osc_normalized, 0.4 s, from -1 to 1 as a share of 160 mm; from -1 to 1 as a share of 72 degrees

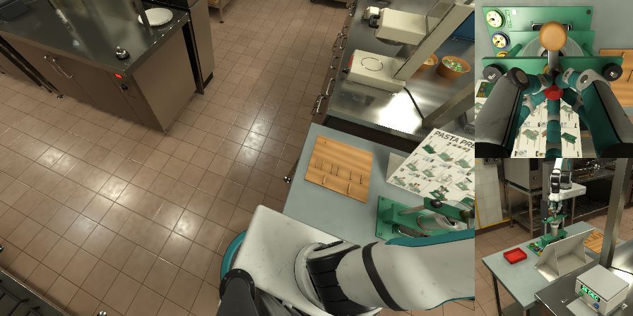R 431 -430 304, -1 2 -100, 81 59 1, 17, tips 0 -17 146, 16 -5 146, 10 13 146, -10 13 146, -16 -5 146. Base. Camera 1 211 890, 43 20 -88, 41 -91 0

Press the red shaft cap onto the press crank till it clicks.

[0.000, 0.003, -0.084, 0.000, 0.000, 0.000, 0.97, 0.000, 0.000, 0.000, 0.000, 0.000, 0.000, 0.000, 0.000, 0.000, 0.000, 0.000, 0.000, 0.000, 0.000, 0.000, 0.000, 0.000, 0.000]
